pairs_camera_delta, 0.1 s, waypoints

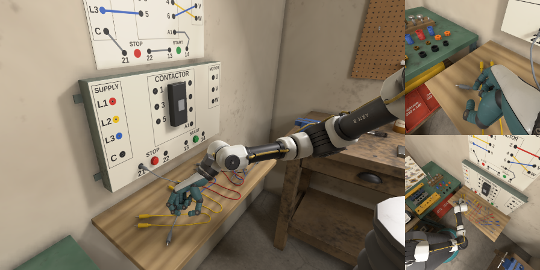R -54 247 653, -3 98 -17, -98 1 21, 11, tips 18 28 106, 17 66 108, 7 43 74, -10 41 66, -21 39 60. Base. Camera 549, -2 -91 -41

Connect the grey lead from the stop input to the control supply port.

position x=-5 y=+9 z=-7 rotation rx=+2.4 ry=-3.8 rz=+0.8 grip=-1 thumb thumb_x=+0 thumb_y=+0 thumb_z=+1 index index_x=+0 index_y=+0 index_z=+0 middle middle_x=+0 middle_y=+0 middle_z=-1 ring ring_x=+0 ring_y=+0 ring_z=-1 little little_x=+0 little_y=+0 little_z=+0 | base forward=+0 left=+0 turn_left=+0.0
